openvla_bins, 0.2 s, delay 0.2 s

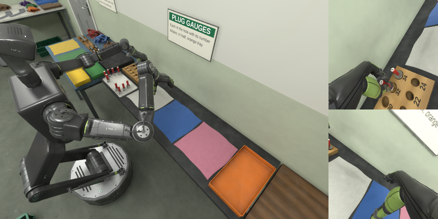R -14 -124 925, 1 66 75, 77 -49 41, 96, tips 15 -12 123, 21 106 124, 4 106 125, -13 107 122, -28 104 102. L -165 -333 1231, 4 65 76, -98 16 -9, 3, tips 16 -37 124, 24 -53 125, 5 -58 125, -10 -43 56, -22 -42 51. Base. Camera 794, -1 -66 -75

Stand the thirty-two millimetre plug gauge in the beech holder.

128 128 128 128 128 128 255 128 128 128 128 128 128 128 128 128 128 128 128 128 128 128 128 130 131 128 128 128 0 128 128 128 128 128 128 128 128 128 128 128 128 128 128 128 128 128 128
